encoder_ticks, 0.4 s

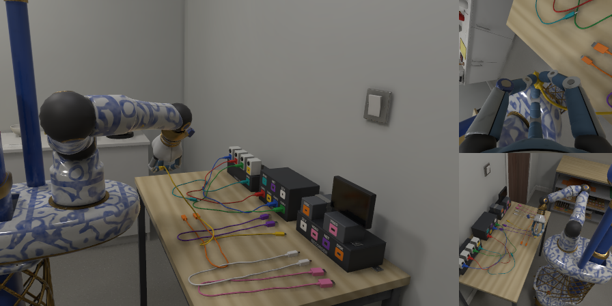R joints 98 70 99 141 -32 56 116, 303 44 186, -3 68 -74, 1 -74 -68, 9, tips 0 -6 145, 13 8 146, -14 8 146. Torso joints 513. Base. Camera 59 -1050 547, 38 88 -27, 92 -39 4
3165,2844,3176,3648,1688,2690,3371,9,0,-6,145,13,8,146,-14,8,146,513,0,0,2048

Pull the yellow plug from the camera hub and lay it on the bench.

2989,2817,2975,3716,1540,2426,3459,0,0,-2,143,-4,4,137,4,3,136,513,0,0,2048
